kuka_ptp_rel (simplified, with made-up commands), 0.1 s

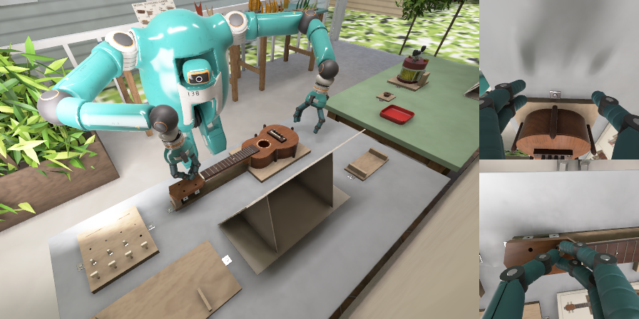R joints 69 64 -59 104 87 -84 -41, 449 -218 88, -2 11 -99, -8 99 12, 0, tips 0 -7 145, 12 8 147, -12 1 144. L joints 63 84 -69 101 -75 62 28, 427 344 56, 1 -28 -96, 100 5 -1, 89, tips 0 54 145, 12 -53 147, -12 -53 147. Torso joints 479. Base. Camera 995 -347 646, -63 38 -68, 54 84 -3

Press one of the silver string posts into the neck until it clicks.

R: PTP_REL {A1 -0.12, A2 -0.10, A3 -0.07, A4 -0.21, A5 -0.13, A6 0.13, A7 -0.16}
R: SET_index({index_x 0.0, index_y -1.0, index_z -0.5})
L: GRIP(89.3)
